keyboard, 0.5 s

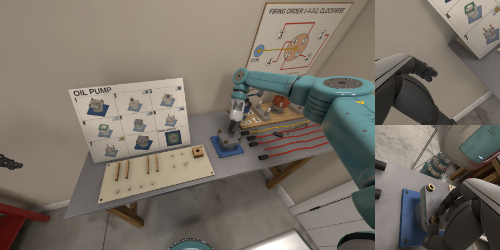R 205 420 400, -2 100 1, -36 0 -93, 9, tips 18 30 107, 18 64 108, 6 43 74. L -473 330 116, 0 100 0, 25 0 -97, 96, tips 15 12 123, 21 -106 124, 4 -106 125. Base. Head -14 44. Camera 480, 0 70 71, 100 0 0

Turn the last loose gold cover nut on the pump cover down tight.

R> d1 s1 q25 x8 thumb 0 3 0 index 0 -7 0
